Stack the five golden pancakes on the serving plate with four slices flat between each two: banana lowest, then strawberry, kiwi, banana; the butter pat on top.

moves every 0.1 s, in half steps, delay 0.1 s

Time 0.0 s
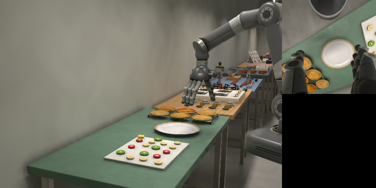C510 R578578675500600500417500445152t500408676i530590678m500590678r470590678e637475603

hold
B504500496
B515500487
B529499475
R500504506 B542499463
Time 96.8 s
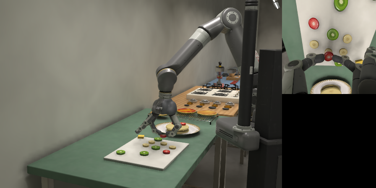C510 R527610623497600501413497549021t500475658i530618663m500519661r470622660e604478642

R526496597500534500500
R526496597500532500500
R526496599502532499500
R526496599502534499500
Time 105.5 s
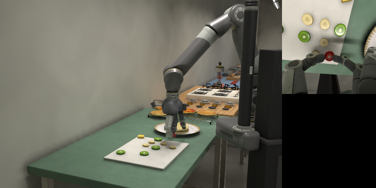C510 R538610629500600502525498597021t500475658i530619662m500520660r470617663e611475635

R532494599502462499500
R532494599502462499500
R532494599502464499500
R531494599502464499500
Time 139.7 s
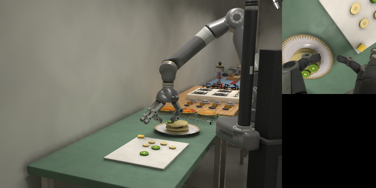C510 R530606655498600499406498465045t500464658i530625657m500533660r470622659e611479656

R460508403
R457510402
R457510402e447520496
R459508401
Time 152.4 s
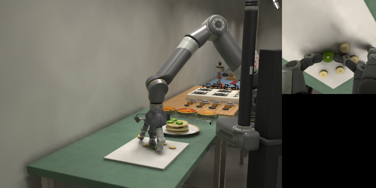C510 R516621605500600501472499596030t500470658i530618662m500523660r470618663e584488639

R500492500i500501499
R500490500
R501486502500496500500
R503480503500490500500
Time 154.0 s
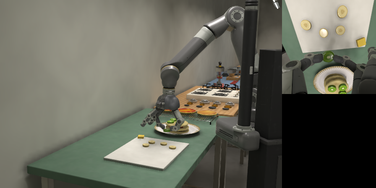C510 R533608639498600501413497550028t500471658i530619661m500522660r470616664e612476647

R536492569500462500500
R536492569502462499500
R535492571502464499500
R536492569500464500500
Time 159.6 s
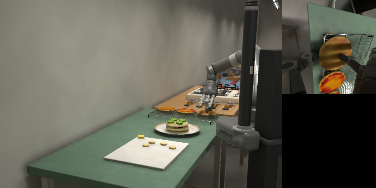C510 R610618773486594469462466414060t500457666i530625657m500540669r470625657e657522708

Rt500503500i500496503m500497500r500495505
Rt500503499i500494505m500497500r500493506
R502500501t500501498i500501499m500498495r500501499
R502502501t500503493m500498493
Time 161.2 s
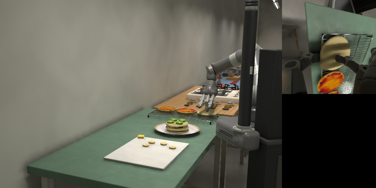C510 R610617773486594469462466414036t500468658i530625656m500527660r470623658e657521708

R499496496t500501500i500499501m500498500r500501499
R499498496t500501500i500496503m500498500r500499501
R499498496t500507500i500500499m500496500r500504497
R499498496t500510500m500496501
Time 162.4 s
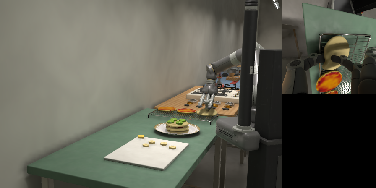C510 R609616771486594469462466414009t500481658i530619662m500514660r470623659e657520707

Rt500501498i500504496m500496498r500500499
Ri500502499r500498502
Ri500501500r500497503
Rt500501500i500499500r500498501
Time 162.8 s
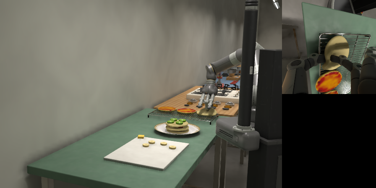C510 R609616771486594469462466414006t500482657i530619662m500512659r470619662e657520707

Rr500498501
Ri500498501r500498502
Rr500494504
R500498500t500502500m500498500
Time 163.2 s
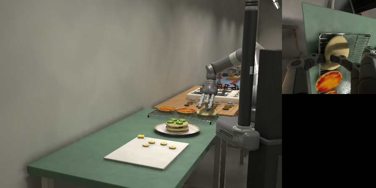C510 R609616771486594469462466414006t500483657i530612667m500511659r470617663e657520707

R499490496i500505496r500497502
R498482492r500498501
R495476489m500497499e506488492
R494470487m500498499r500499500
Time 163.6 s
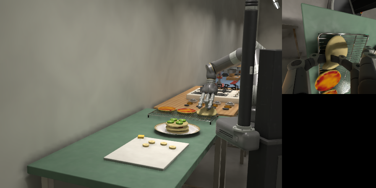C510 R608613770486594469462466414004t500483658i530612668m500511660r470611668e658518706

R493464483i500506495r500502499
R490456478i500507495r500504497
R486448473i500508494m500499500r500505497
R485440469i500508494r500505497
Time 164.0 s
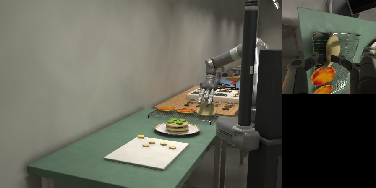C510 R606603765486594469462466414004t500483658i530616665m500511660r470614665e658511701

R487436468i500506495r500505497
R487434470r500503497
R489434476i500503497r500503497
R490436480r500503497
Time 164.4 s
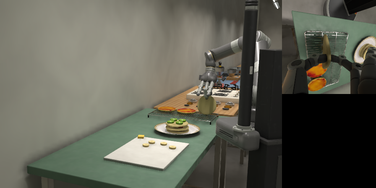C510 R604589758486594469462466414004t500484658i530620662m500511660r470617664e657502694

R492452486i500503497r500506495
R495470491
R499486496
hold
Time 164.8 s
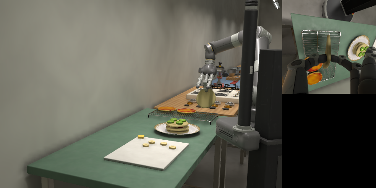C510 R603581756486594469462466414004t500484658i530618663m500511660r470620661e656498691

hold
Rr500502498
hold
hold
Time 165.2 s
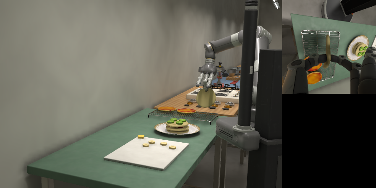C510 R603581756486594469462466414004t500484658i530618663m500511660r470620661e656499691

hold
hold
hold
hold
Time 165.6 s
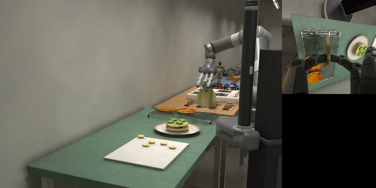C510 R603581756486594469462466414004t500484658i530618663m500511660r470620661e656499691

R496500493
R490498486
R482498474
R473498462
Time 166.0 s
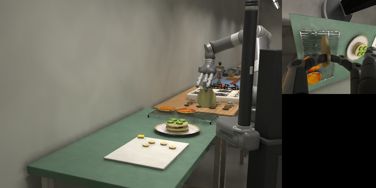C510 R601581754486594469462466414004t500484658i530618663m500511660r470620661e656497689

R464496446
R454494432e496472466
R446494422
R443494416
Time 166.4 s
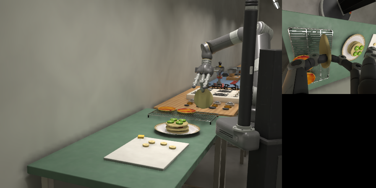C510 R592581741486594469462466414004t500484658i530618663m500511660r470620661e654490681

R440492413
R439492411
R442494413
R440494413
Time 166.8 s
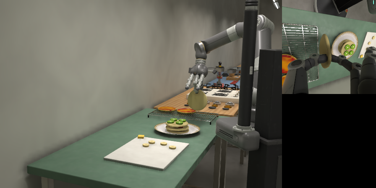C510 R579579721487594469462467414004t500484658i530618663m500511660r470620661e650483670

R440494413
R440494413
R440494413
R440494413
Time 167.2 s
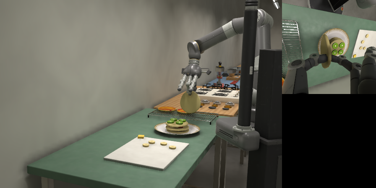C510 R564578699487594469462466414004t500484658i530618663m500511660r470620661e643477660

R440494413
R440494413
R440494413
R440494415
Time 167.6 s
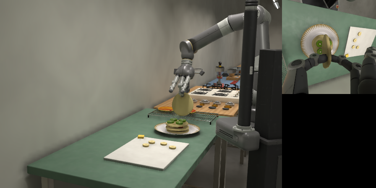C510 R551577679487594469462466414004t500484658i530618663m500511660r470620661e637474651

R443496418
R452502433
R475520472
R498540513
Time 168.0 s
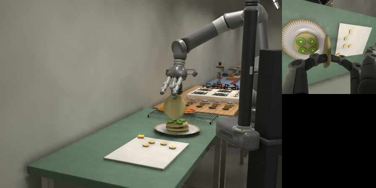C510 R542578665487594469462467414004t500484658i530618663m500511660r470620661e633474650

R513544540499502502500
R519540545
R520538542
R520536542
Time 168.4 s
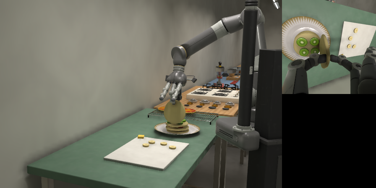C510 R544587673486594469461466414004t500484658i530618663m500511660r470620661e635477661

R520534542
R520534540
R520536540
R517536539
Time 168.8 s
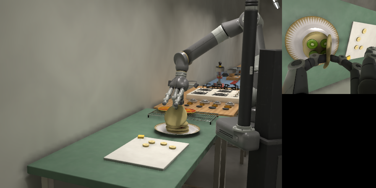C510 R549596683486594468462465414004t500484658i530618663m500511660r470620661e636481669

R517536537
R517534537
R515530531
R513524523m500499499r500505496
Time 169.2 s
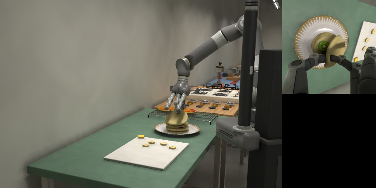C510 R552603691486594468462465414004t500484658i530618663m500511660r470620661e637485677

R508514514t500497500m500503500
R505506511t500492500i500508493m500510500
R505500509t500488500m500514500
R504498507i500505496m500512500
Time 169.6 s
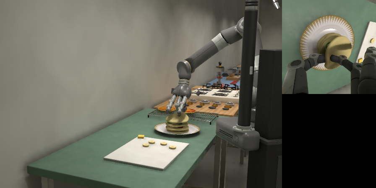C510 R554606694486594469462466414019t500477658i530623659m500519660r470624657e638487679

R504496507i500502498
R503496510
R503492510
R505488509
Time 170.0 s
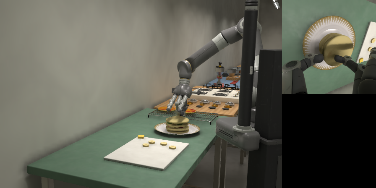C510 R554605696486594469461466414031t500472657i530625657m500526660r470624657e638487679

R508478512
R509472518
R507476517
R505484509
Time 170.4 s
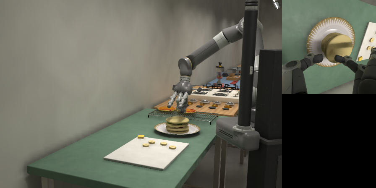C510 R556600699485594469461466414032t500471658i530625657m500526660r470624657e640485677

R503492503
hold
hold
hold
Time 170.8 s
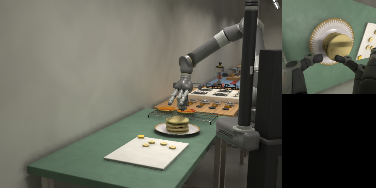C510 R557599700486594469461466414032t500471658i530625657m500526660r470624657e640485676

R499490498500504500500t500497500m500503499
R497480497501508498500
R491476484503516497500t500498500m500502500
R483478470505524496500
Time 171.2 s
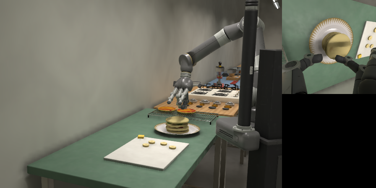C510 R555595699485595471455467417036t500469657i530625657m500529660r470624657e639482672

R474488451505530496500
R463500438505534496500
R457512429507534496500
R455516423507534496500
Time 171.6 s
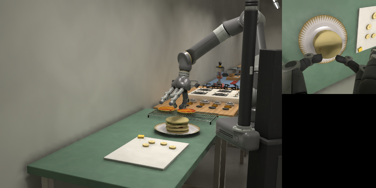C510 R547596683482597481432474431037t500469657i530625657m500529660r470624657e634476658

R453518424505534495500
R453518424505534495500
R454518426505532495500
R455518423503532495500
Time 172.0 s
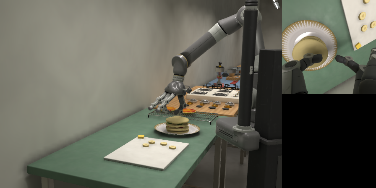C510 R537600666483598490415480451037t500469657i530625657m500529660r470624657e626474650

R454518426503534495500
R454518428503534495500
R456518427503532495500
R456518427502532493500
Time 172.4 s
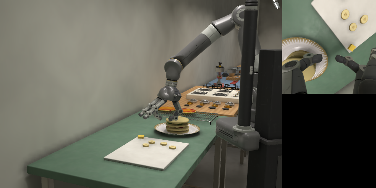C510 R528603652485599496406485470037t500469657i530625657m500529660r470624657e617476649

R454518428500534494500
R454518426500534494500
R453518424500534494500
R453520424500534494500
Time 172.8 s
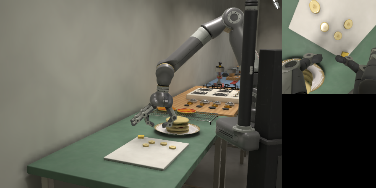C510 R518608635491600499400491496037t500469657i530625657m500529660r470624657e603480648

R456520427500532494500
R457520431500532494500
R461520436499530496500
R466522445499524496500
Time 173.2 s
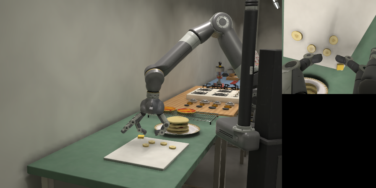C510 R509613620496600501402496521037t500469657i530625657m500529660r470624657e588486644

R476518461499518496500
R484512473498514499500
R492506486
hold
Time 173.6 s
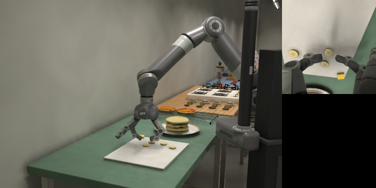C510 R505616613499600501405499531037t500469657i530625657m500529660r470624657e582490642

hold
hold
R500500500500500500500
hold
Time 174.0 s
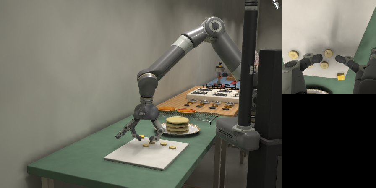C510 R505616613498600500405498531037t500469657i530625657m500529660r470624657e582490642

R501512502
R503524503
R502526501
R502518499
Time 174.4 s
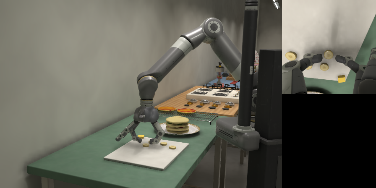C510 R505620613499600500405499531037t500469657i530625657m500529660r470624657e580491642

R502508499
R500504500
hold
hold
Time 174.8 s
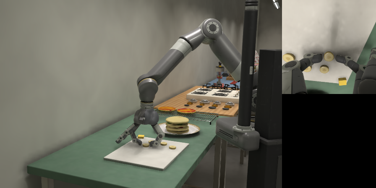C510 R505621613499600500405498531037t500469657i530625657m500529660r470624657e579492643

Rt500504500m500497500
Rt500506500m500489500
Rt500504500m500496500
Rt500501500i500497502m500500499r500498501
Rt500502501i500499500m500495500r500500499
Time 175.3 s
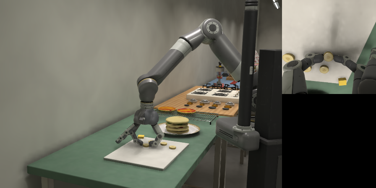C510 R505621613498600500405498531026t500473657i530625657m500523660r470624657e579492642

Rt500503500i500501499m500495500r500501499
Rt500504500
Rt500505500m500497500
hold
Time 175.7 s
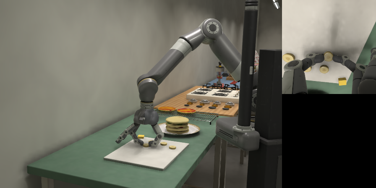C510 R505621613498600500405498531021t500476659i530625656m500520661r470625657e579492642

Rt500504499
Rt500500499i500498502m500497499r500498502
Rt500500499i500496504r500496504
Ri500495505r500495504
Rr500497503
Ri500499501
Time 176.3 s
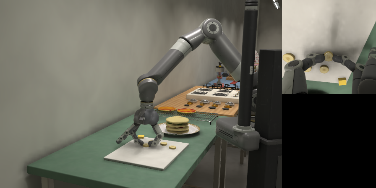C510 R505621613498600500405498531021t500476658i530621661m500520661r470620661e579492642

Rr500498501
R500500500r500499500
R500498500r500499500
R500496500
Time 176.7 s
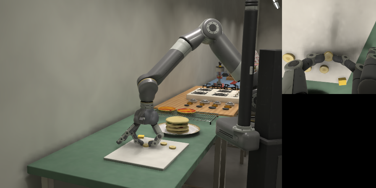C510 R505621613498600500405498531021t500476658i530621660m500520661r470619662e579492642

R500496500
R500494500
R500490500
R502482501500498500500
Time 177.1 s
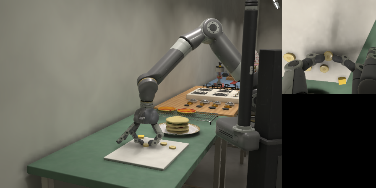C510 R505619613498600500405498531021t500476658i530621660m500520661r470619661e580491642

R504476505500494500500r500501500
R513466523500488500500i500501499
R526458547500480500500
R539462570500476500500
